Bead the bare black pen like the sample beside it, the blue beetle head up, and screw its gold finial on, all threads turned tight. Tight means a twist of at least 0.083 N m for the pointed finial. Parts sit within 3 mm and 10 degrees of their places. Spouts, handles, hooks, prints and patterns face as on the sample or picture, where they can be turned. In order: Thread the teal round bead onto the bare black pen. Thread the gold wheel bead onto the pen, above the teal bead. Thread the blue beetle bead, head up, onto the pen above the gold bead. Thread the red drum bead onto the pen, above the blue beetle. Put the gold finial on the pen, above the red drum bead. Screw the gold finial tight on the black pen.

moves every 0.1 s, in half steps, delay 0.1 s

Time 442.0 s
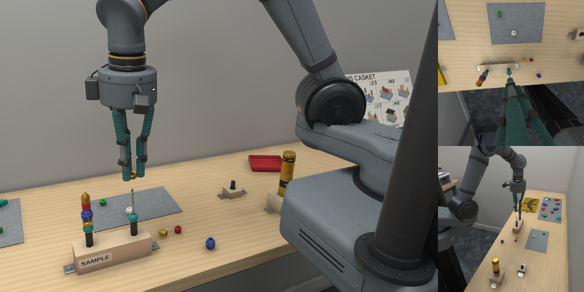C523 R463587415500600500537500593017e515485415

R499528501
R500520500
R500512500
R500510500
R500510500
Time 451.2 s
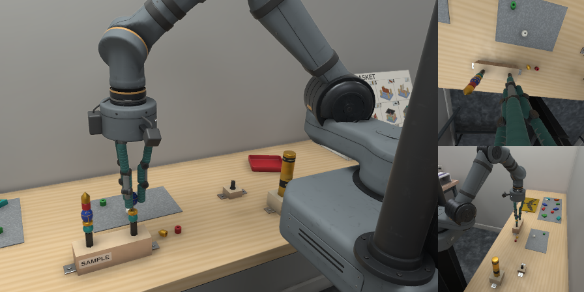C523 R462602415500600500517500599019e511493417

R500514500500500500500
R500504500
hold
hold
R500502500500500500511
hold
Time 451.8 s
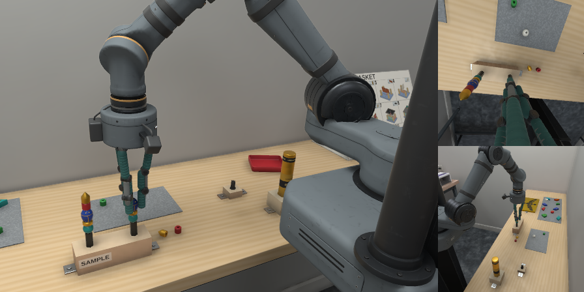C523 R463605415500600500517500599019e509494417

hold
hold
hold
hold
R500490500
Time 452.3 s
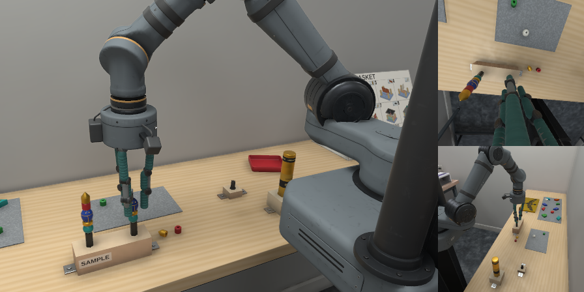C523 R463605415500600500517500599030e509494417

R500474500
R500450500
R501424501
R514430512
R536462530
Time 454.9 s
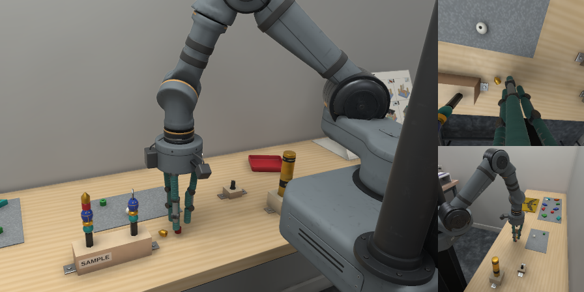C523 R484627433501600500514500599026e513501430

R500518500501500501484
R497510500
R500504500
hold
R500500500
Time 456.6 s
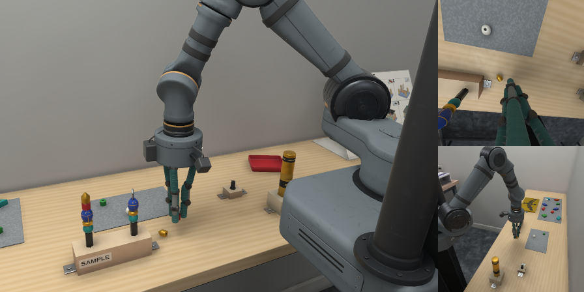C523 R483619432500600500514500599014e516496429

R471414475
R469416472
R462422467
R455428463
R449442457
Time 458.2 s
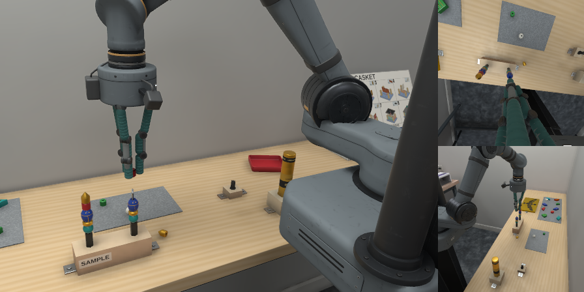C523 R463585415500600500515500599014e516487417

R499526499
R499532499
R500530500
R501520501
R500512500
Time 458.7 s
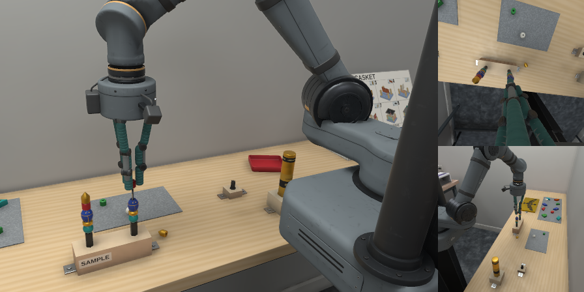C523 R463592415500600500515500599014e514489417

R500508500
R500510500
R500514500
R500518500
R500520500
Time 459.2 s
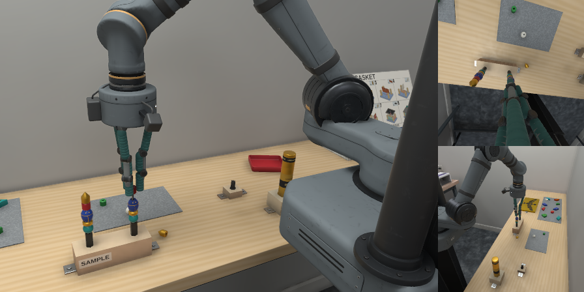C523 R463595415500600500515500599014e513490417

R500518500
R500510500
R500504500
hold
hold
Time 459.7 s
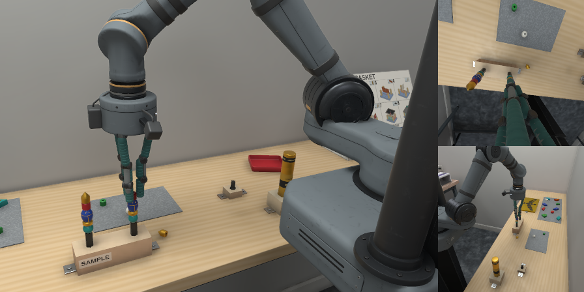C523 R463598415500600500515500599014e512492417

R500502500500500500511
hold
hold
hold
R500490500
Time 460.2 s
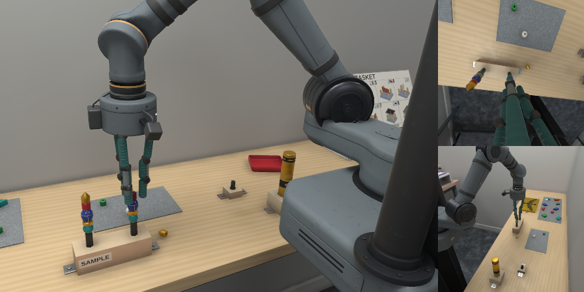C523 R463599415500600500515500599025e512492417

R500476500
R503460506499516501500
R511446515497544500500
R523460531496566498500
R534498545496578498500
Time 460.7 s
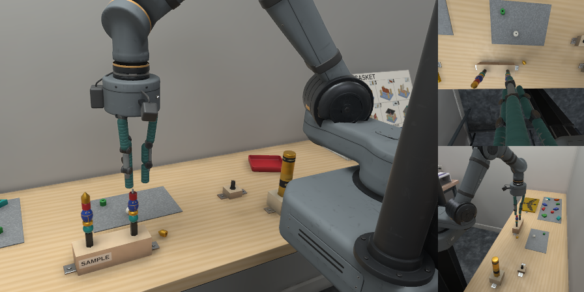C523 R464589417499600499536501593025e516488418

R538538550494582497503
R529562541494584497503
R520574528494584497500
R515580519494582497500
R512580516493580495500e475536526
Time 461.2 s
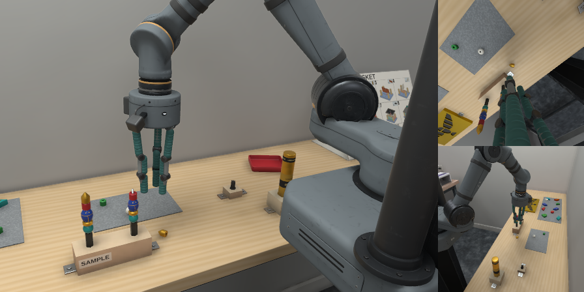C523 R472603427499600494591504541028e518489426

R509576513495578494500e474540522
R507562510496564496500
R504544504497546497500
R501524501499528499500
R501510501
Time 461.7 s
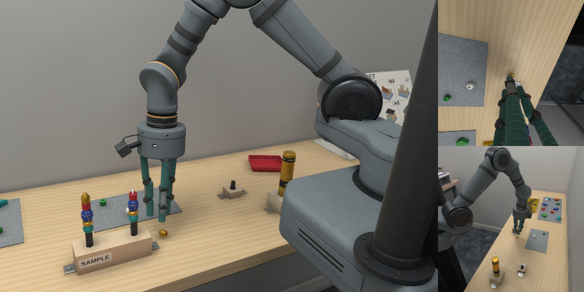C523 R474619430499600490599500483028e511498431

hold
R501500499500500500500
hold
hold
hold
R500506500
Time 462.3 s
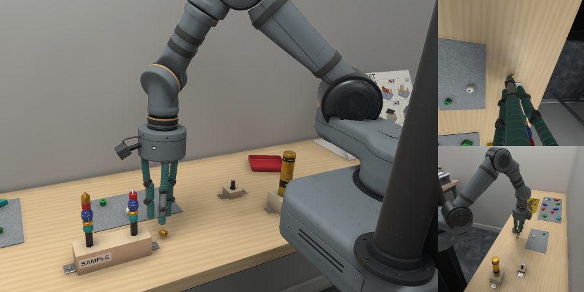C523 R474620430498599490598500481028e511499431

R500514500
R497522500
R497528500
R500532500
R500532500
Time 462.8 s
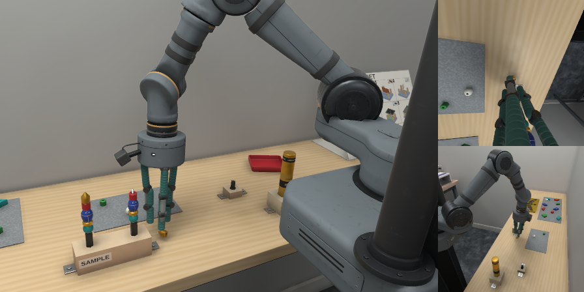C523 R474625430499599490598499481028e508502431

R500524500
R500516500501500501486
R500510500
hold
hold
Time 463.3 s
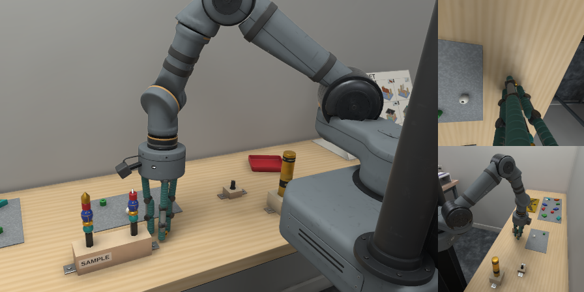C523 R474631430498600491598500481024e505506431

R500500500
hold
hold
R500492500496496504505
R499484499493488510500
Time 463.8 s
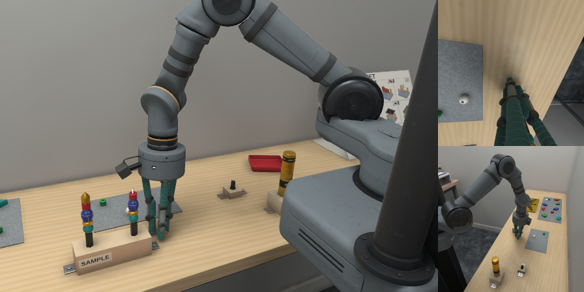C523 R474631430498600491598500481020e505506431

R499476499485478516500
R500474500481470523500
R500474506476466530500
R501474510477464534500
R502478514480464537500
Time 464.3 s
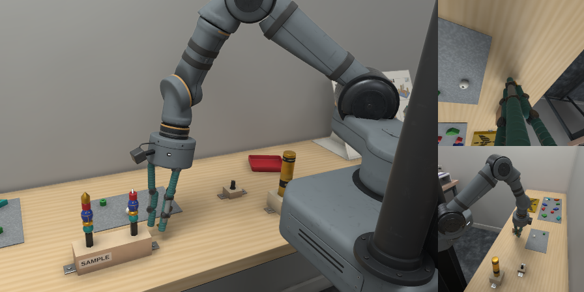C523 R474625430485596476599516501020e518505439

R503482519481466539500
R506488521483468540500
R506492524484468542500
R506500524487470545500
R505506523487472545500
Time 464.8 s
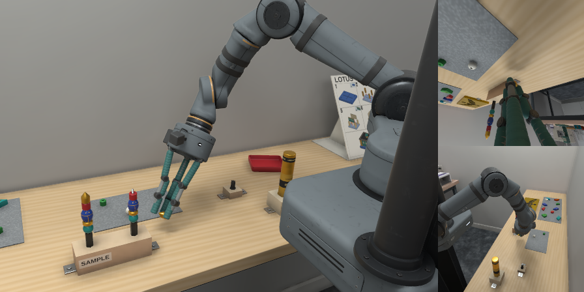C523 R476621435465582454582550526020e534514452

R505512520490474545500
R505516517491476546500
R502520509494478546500
R501522504495482545500
R500524503497488530500
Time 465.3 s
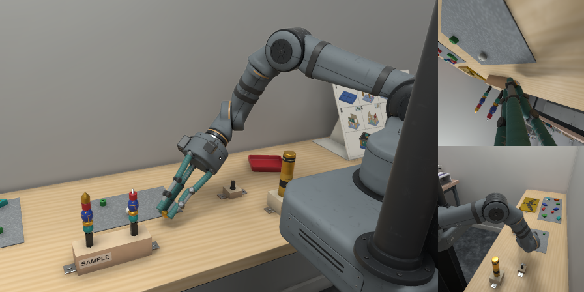C523 R477625439449558437546581537020e542534464

R500526503498494515500
hold
R501506499
hold
hold
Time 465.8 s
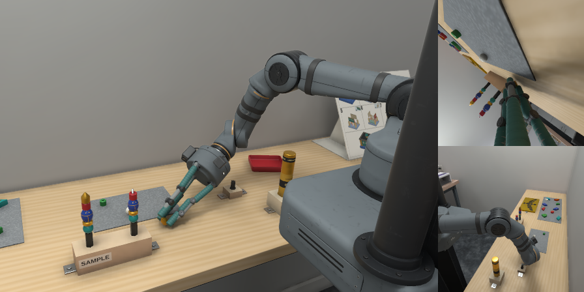C523 R477629439444548432531588537020e543545468

R499500501500500500510
R499500501500500500506
R500500500
hold
hold
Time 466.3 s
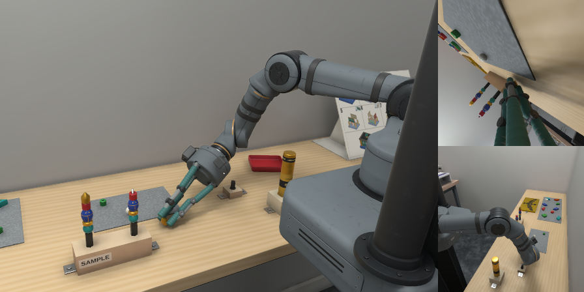C523 R477629439444548432531587537020e543544468

hold
hold
hold
R500498500
R500490500503498500500
R500480500507496502500
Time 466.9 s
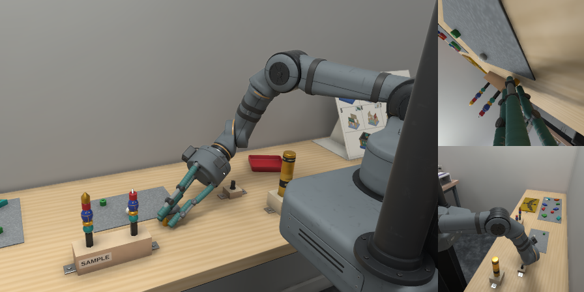C523 R477629439444548432531587537026e543544468

R501482499524488505500
R501488499541478509500e503450468
R501492499551470511500e500446456
R501494499555464509500
R501496501555460509500
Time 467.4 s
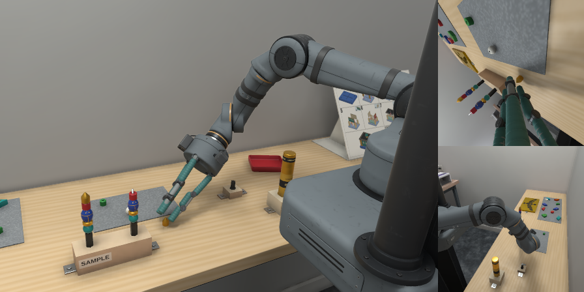C523 R478625440451563440518575564026e544533461

R501494501552458506500
R503494500551456502500
R501494499550454501500
R501496499547452498500
R500494500544450495500
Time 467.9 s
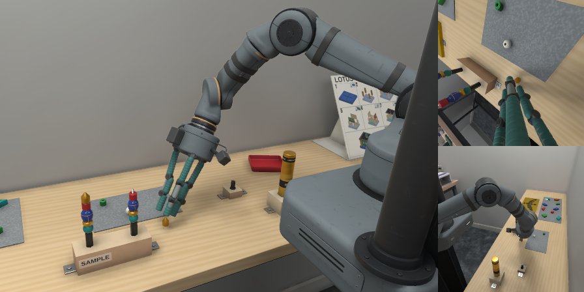C523 R478624440468586461482535592026e540519450

R500494500541448492500
R501496499540446487500
R501496499537446485500
R501496499535446484500
R501496499529456484500
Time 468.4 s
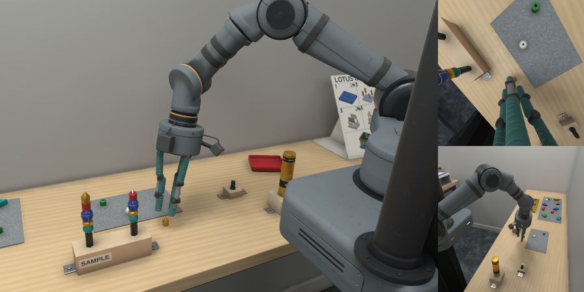C523 R478622440488598486438504578026e530511439

R501498499520468487500
R501500501510482491500
R501500501504492496500
hold
hold
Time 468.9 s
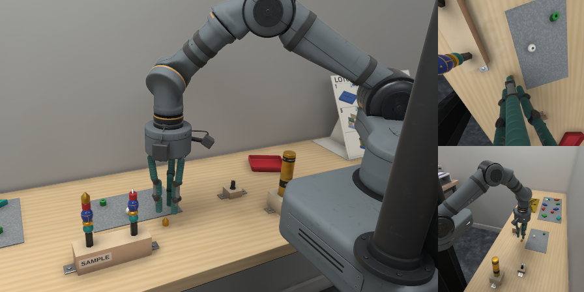C523 R477621440500600500420500560026e524510434

hold
hold
R500506500
R497514500
R493522501e492520500
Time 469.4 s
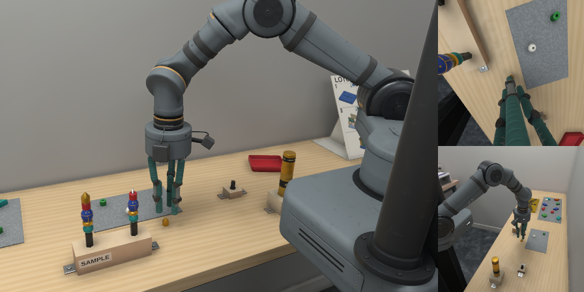C523 R478622440500600500420500560026e523510433

R493528501e490524501
R497530503e489522502
R499528501500500500500e490520501
R499522501e493516501
R500516500500500500485e497510500
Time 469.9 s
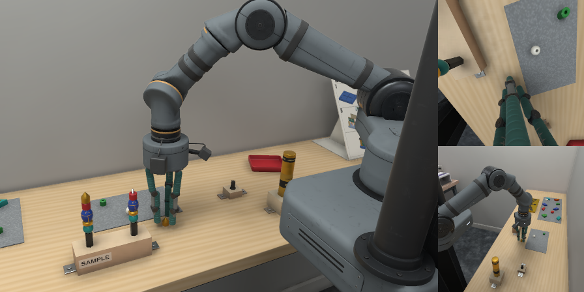C523 R476629440500600500420500560026e520516434

R500510500e501510499
Re499504501
hold
R500502500
hold
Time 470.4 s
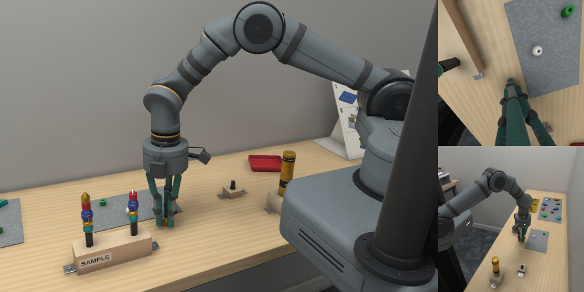C523 R476631440500600500420500560015e520518434

hold
R500486500500492500500
R499468499500482500500
R496444493500464500500
R495426486500446500500
R491416478500436500500
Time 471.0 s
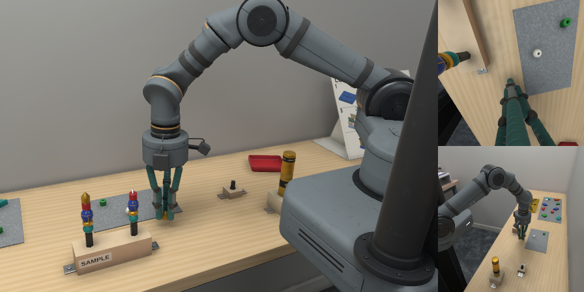C523 R476624440500600500412500547015e521513433

R486414470501432499500
R482414465501432499500
R479416462499432499500
R476422454499430499500
R474430448500432500500
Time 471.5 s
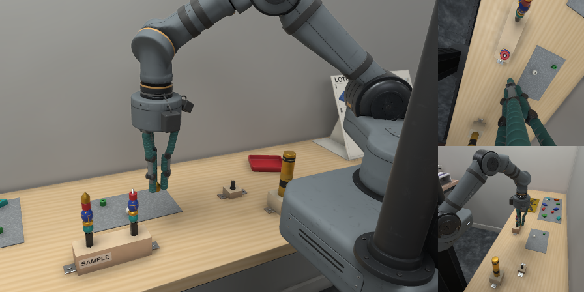C523 R472600432500600500401500486015e524499429

R470442441500434500500
R468454439500440500500
R475472452500454500500
R483488470500472500500
R491496484500486500500
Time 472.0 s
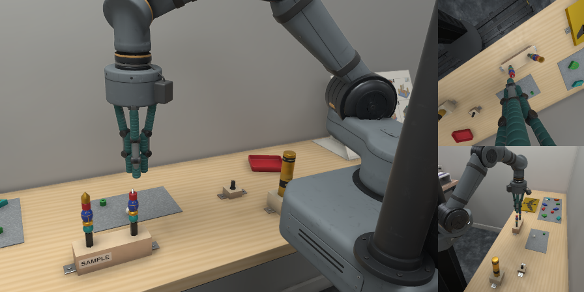C523 R464586417500600500425500434015e520495421

R496498493500494500500
hold
hold
hold
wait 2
R500512500
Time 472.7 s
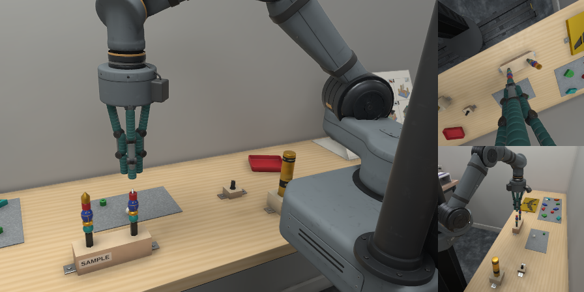C523 R463585415500600500429500429015e519495420

R500524500e499516501
R500530500
R500528500
R500520500
R499512499
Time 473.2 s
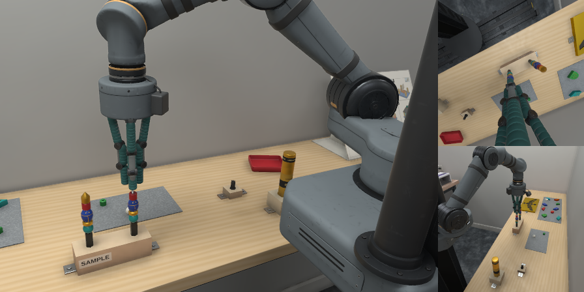C523 R463592415500600500429500429015e518498420

R500508500
R500506500
R500506500
hold
R500502500
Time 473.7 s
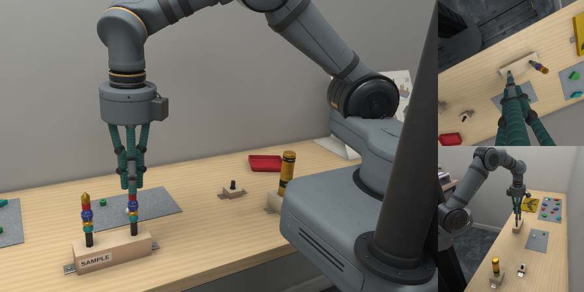C523 R463594415500600500429500429015e517499420

R500502500
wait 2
R500502500500510500500
R500502500500532500500
R500502500500560500500
R500502500500582500500
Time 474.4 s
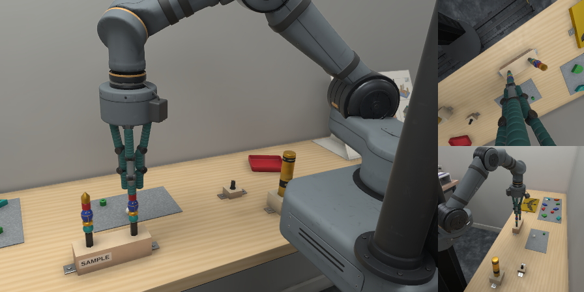C523 R463594415500600500418500442015e518499420

R500502500499596499500
R500502500499600499500
R500502500500598497500
R501502499500598497500
R501502499500598500500
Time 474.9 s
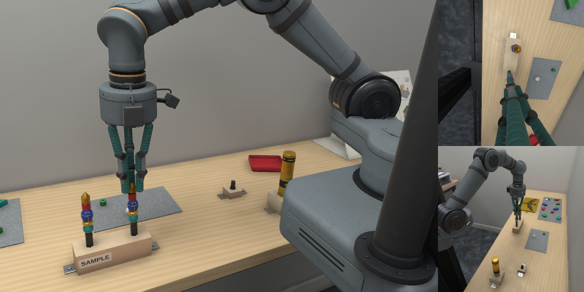C523 R463594415500600500404500528015e518500420

R501502499500598500500
R500502500499598499500
R500502500499598499500
R500502500499598499500
R501502499499598499500
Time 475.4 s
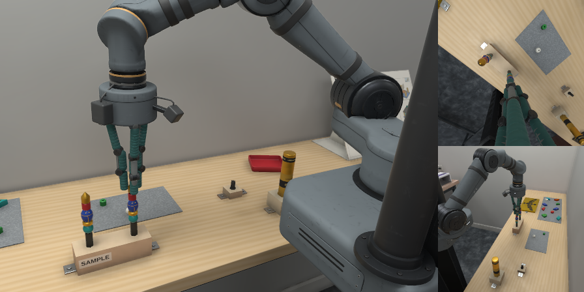C523 R463594415500600500465500594015e518500420

R501502499499598499500
R500502500499598499500
R500502500499598499500
R500502500499598499500
R501502499500598500500
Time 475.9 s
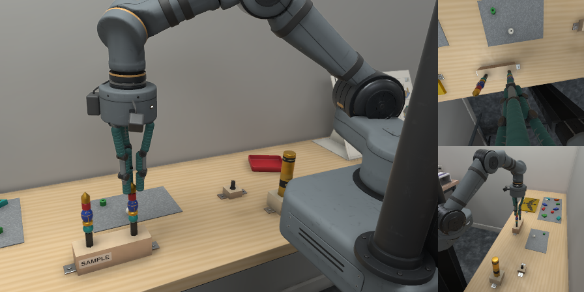C523 R463594415500600500554500584015e518501420

R501502499500598500500
R500502500499598499500
R500502500499600499500
R500502500499600499500
R501502499499598499500
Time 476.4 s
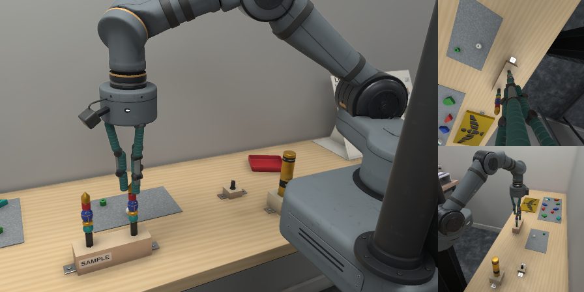C523 R463594415500600500600500506015e519502420

R501502499499598499500
R500502500501598499500
R500502500501598499500
R500502500499598499500
R500500500499598499500
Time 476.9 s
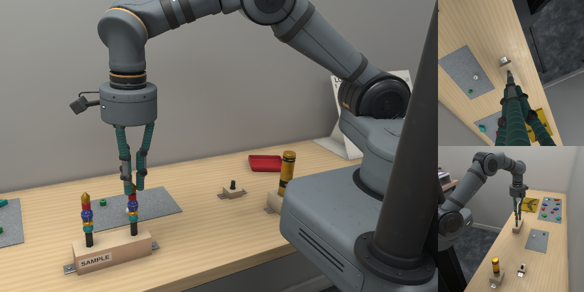C523 R463594415499600500565501424015e519504420

R500502500500598497500
R500502500500594497500
R501502499501570499500
R503500500500542500500
R501500501499520499500
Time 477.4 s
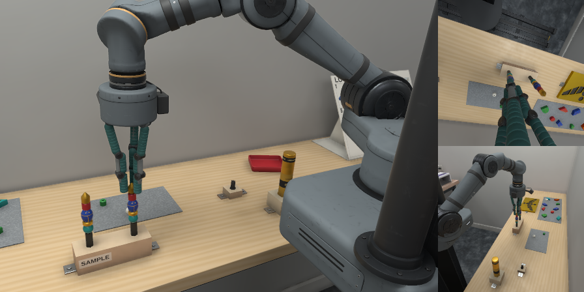C523 R463594415499600501492501400015e520505420

hold
hold
hold
R501500499500500500510
R501500499500500500508
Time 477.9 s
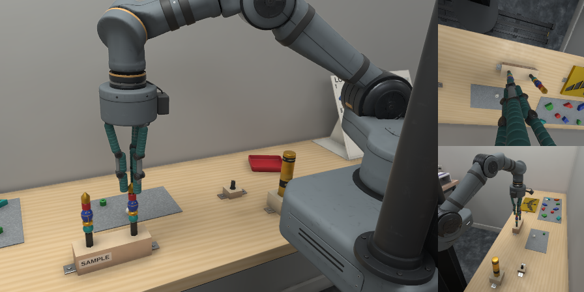C523 R463594415500600500486500401015e520506420

hold
hold
R499500501500492500500
R499500501500454500500
R500500500500414500500
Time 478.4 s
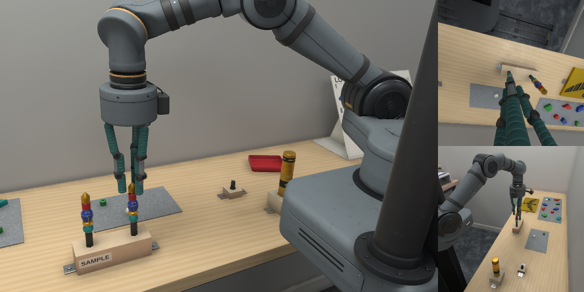C523 R463594415500600500493500400023e520506420

R500500500500396500500
R500502500500392500500
R500500500500392503500
R500500500500392503500
R500500500500392500500e500496500
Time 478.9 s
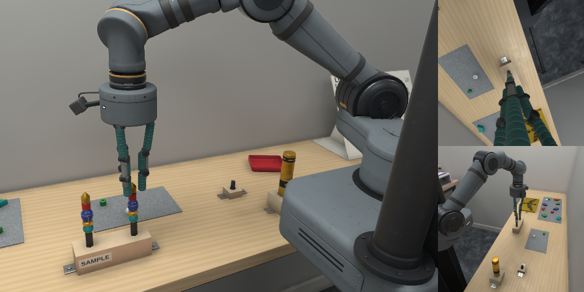C523 R463594415500600500579500439023e519503420

R500500500500392500500
R500500500500392500500
R500500500500392500500
R500500500500392500500
R500500500499392501500
